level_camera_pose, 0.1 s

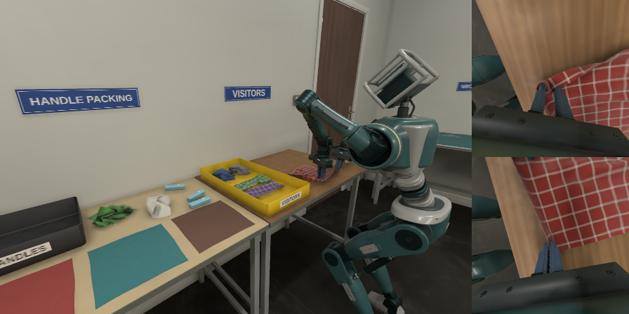R 604 480 1212, -29 95 -13, -59 -7 80, 2. L 464 478 1099, 0 100 0, -23 1 97, 18. Base. Camera 1287, -1 30 95, 100 2 0
R651620553471595487441493580002 L616620525500600500477501597018 B500500500

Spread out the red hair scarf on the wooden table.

R651620553471595487441493580001 L613620521500600499483501599018
